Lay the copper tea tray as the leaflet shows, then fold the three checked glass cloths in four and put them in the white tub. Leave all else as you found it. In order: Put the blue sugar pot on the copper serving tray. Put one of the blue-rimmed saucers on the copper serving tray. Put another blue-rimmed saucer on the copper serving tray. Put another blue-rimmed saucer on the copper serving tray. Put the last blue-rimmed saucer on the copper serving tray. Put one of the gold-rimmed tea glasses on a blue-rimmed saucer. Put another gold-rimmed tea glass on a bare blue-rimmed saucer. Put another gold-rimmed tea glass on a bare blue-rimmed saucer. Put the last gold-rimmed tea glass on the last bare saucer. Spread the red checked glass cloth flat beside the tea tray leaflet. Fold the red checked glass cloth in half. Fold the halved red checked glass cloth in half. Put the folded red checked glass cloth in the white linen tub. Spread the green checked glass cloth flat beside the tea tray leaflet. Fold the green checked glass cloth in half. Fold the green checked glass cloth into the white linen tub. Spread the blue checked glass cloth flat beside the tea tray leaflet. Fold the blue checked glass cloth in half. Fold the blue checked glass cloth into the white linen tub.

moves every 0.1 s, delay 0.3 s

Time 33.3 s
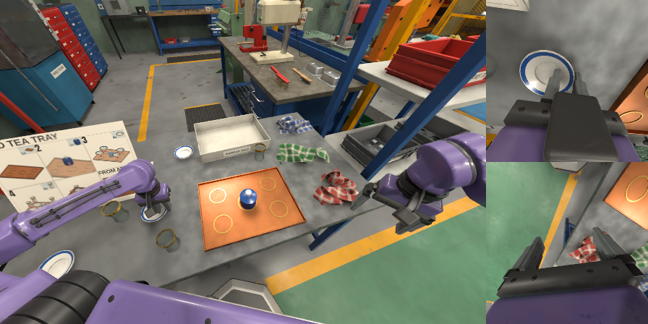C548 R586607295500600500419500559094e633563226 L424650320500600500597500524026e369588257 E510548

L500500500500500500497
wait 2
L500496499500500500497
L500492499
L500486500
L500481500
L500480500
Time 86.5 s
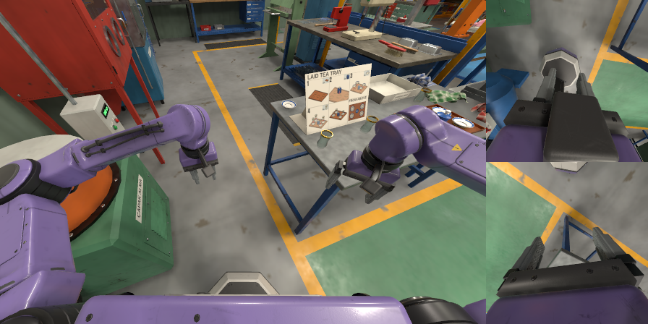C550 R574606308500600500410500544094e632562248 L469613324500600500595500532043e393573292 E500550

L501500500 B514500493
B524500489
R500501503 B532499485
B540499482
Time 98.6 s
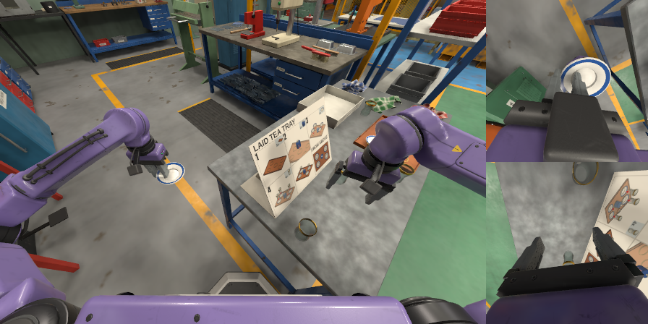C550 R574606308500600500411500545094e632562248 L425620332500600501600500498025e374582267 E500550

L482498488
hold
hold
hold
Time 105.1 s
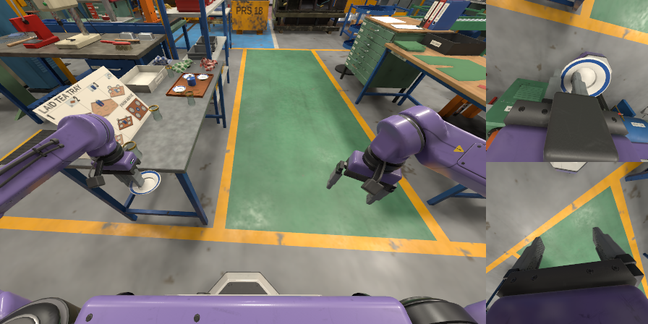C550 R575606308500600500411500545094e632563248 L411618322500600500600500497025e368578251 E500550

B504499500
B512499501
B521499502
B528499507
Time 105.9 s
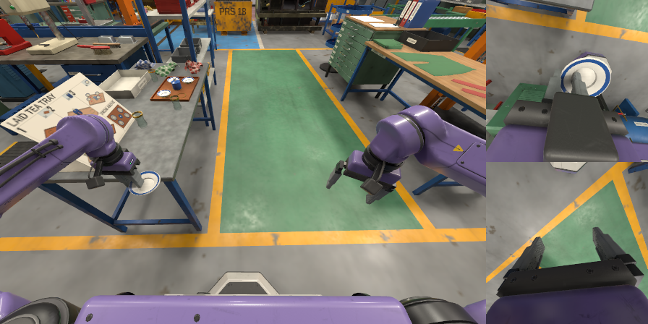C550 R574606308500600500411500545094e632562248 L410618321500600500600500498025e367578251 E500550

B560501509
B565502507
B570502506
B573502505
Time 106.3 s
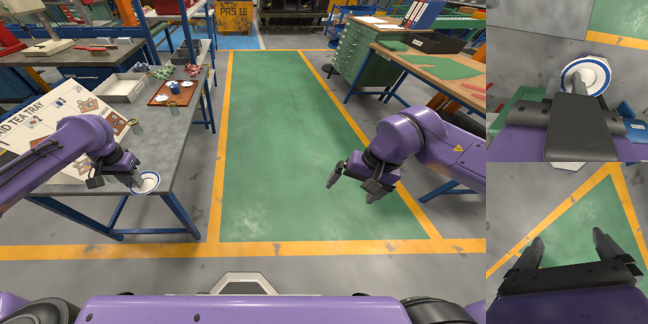C550 R575606308500600500411500545094e632562249 L410618321500600500600500498025e368578251 E500550

B575502502
B576502502
B578502501
B578502499
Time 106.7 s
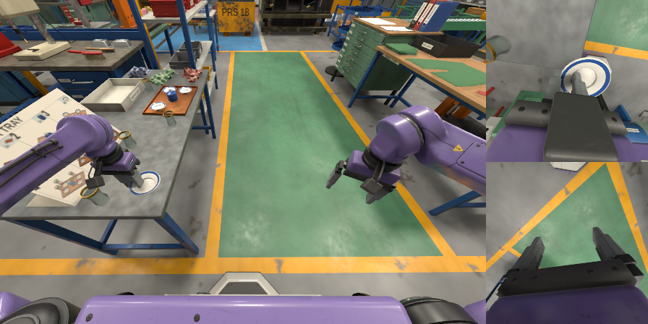C550 R575606308500600500411500545094e632562248 L410618321500600500600500498025e368578251 E500550

B577501498
B576501497
B574501497
B571501498
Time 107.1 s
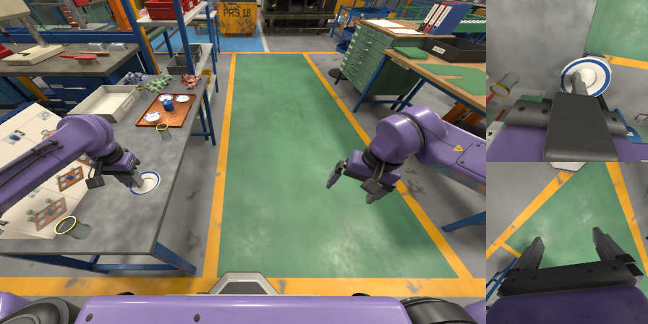C550 R574606308500600500411500545094e632562248 L410618321500600500600500498025e368578251 E500550

B566501497
B562501497
B557501497
B551501497
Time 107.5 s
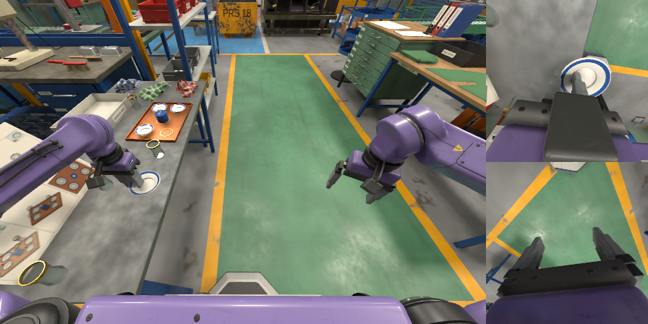C550 R574606308500600500411500545094e632562248 L410618321500600500600500498025e368578250 E500550

B545501497
B538500498
B531500498
B523500498
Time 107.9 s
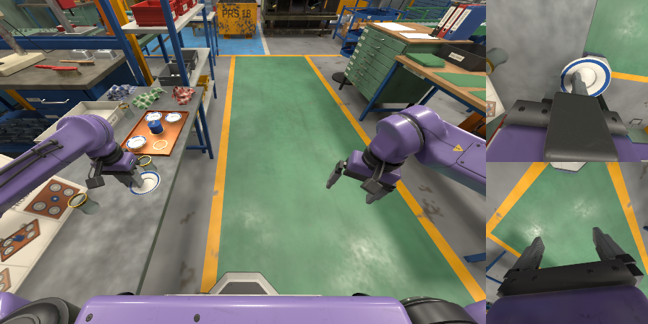C550 R574606308500600500411500545094e632562248 L410618321500600500600500498025e368578250 E500550

B516500499
B508500499
hold
hold
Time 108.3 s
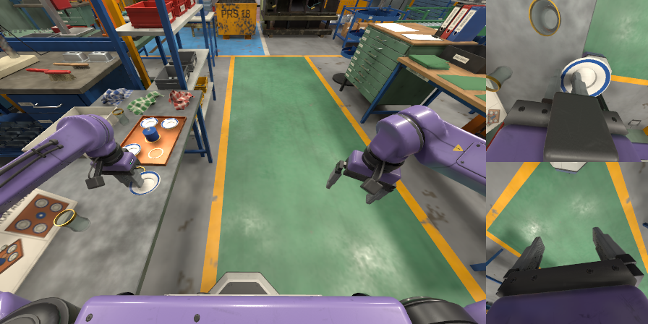C550 R575606308500600500411500545094e632562249 L410618321500600500600500498025e368578251 E500550

hold
hold
hold
hold
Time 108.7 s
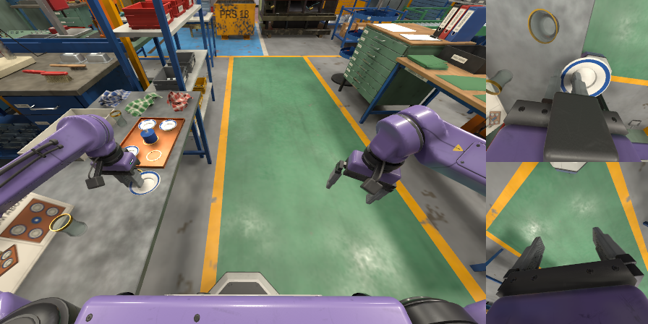C550 R574606308500600500411500545094e632562248 L410618321500600500600500498025e368578251 E500550

hold
hold
B503500500
B509500500
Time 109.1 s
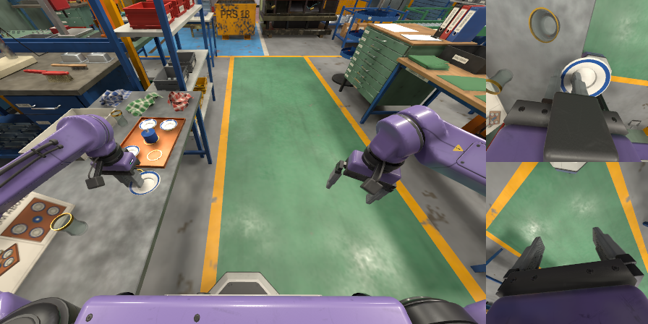C550 R575606308500600500411500545094e632562248 L410618321500600500600500498025e368578250 E500550

B517500499
B526500499
B535500498
B543500498
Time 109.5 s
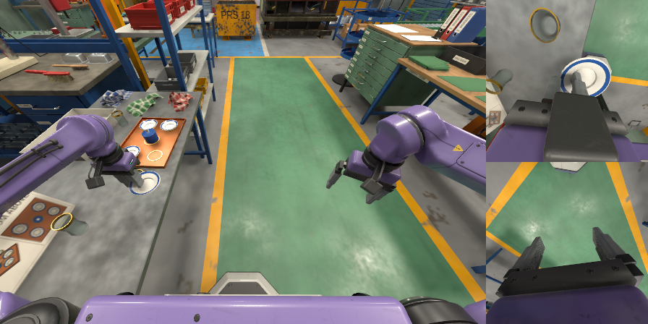C550 R574606309500600500411500545094e632562249 L410618322500600500600500498025e368578251 E500550

B550500498
B556500498
B562500499
B567500499
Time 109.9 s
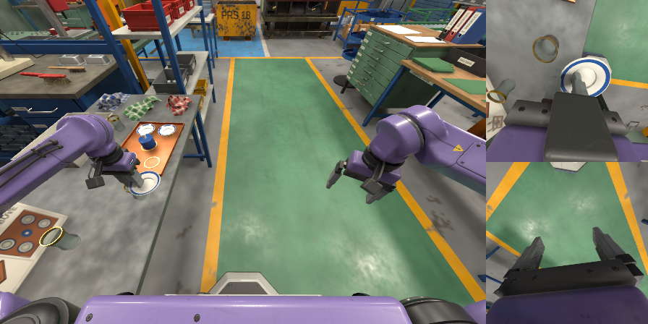C550 R575606309500600500411500545094e632562249 L410618322500600500600500498025e368578251 E500550

B571500500
B574500500
B576500501
B577500501
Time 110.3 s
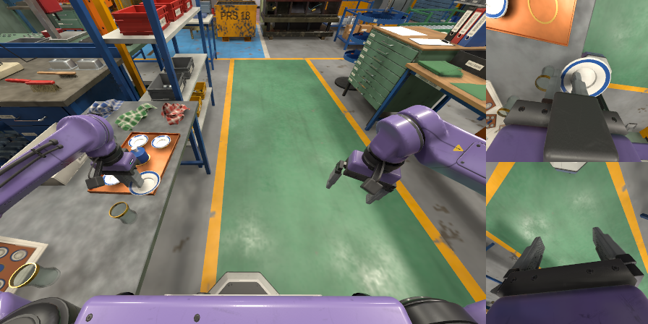C550 R574606309500600500411500545094e632562249 L410618321500600500600500498025e368578251 E500550

B577500500
B575500500
B573500500
B570500501
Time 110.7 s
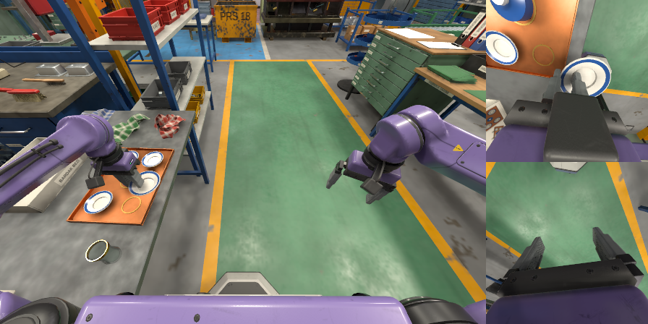C550 R574606308500600500411500545094e632562252 L410618321500600500600500498025e368578255 E500550

B566500500
B561500500
B555500500
B548500501
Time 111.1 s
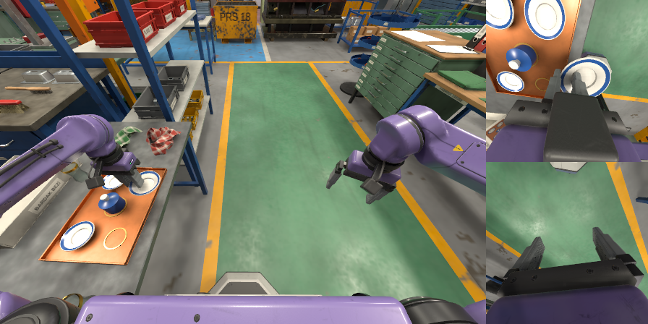C550 R574606308500600500411500545094e632562248 L410618321500600500600500498025e368578250 E500550

B541500501
B533500500
B525500500
B516500500
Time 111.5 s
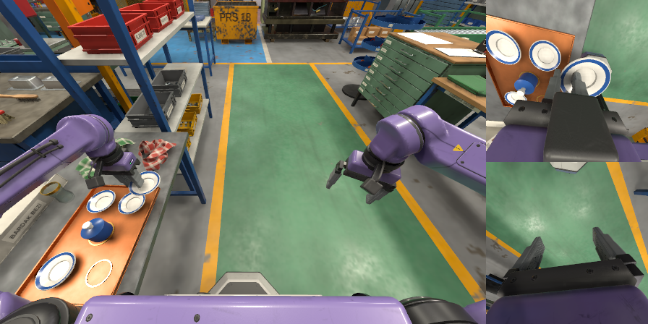C550 R574606308500600500411500545094e632562248 L410618321500600500600500498025e368578250 E500550

hold
B502500504
B500500510
B501500518
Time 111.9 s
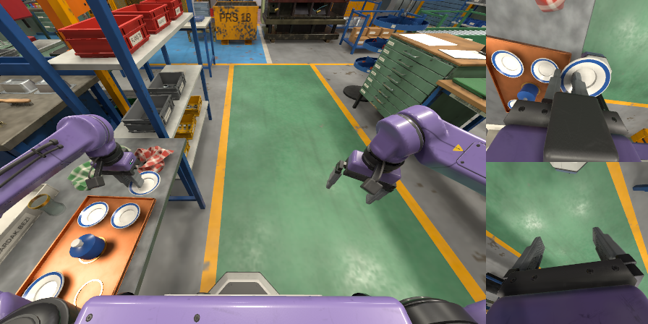C550 R575606308500600500411500545094e632562248 L410618321500600500600500498025e368578251 E500550

B502500525
R499500501 B503500532
L499500500 B504500539
R499500500 B504500546
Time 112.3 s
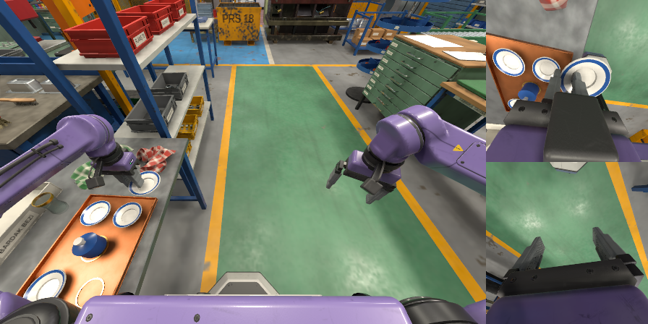C550 R574606308500600500411500545094e632562249 L410618321500600500600500498025e367578251 E500550

B505500552
L499500499 B505500557
B506500562
B506500568
